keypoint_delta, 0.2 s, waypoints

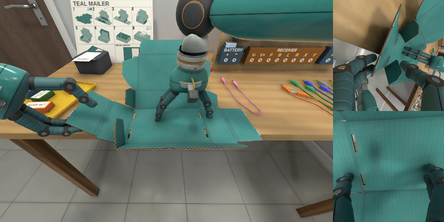R 51 251 263, 0 100 1, -100 0 -2, 126, tips 0 -77 145, 12 76 145, -12 76 145. L -186 185 198, 61 72 33, 63 -69 35, 45, tips 0 31 145, 12 -30 147, -12 -32 147. Base. Head 0 42. Camera 266, 0 67 74, 100 0 0

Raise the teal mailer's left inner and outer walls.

R502510499493501498503499498t500513505i500494502m500496502 L523468513506503482508496492t500501500i500500500m500503500 B500500500
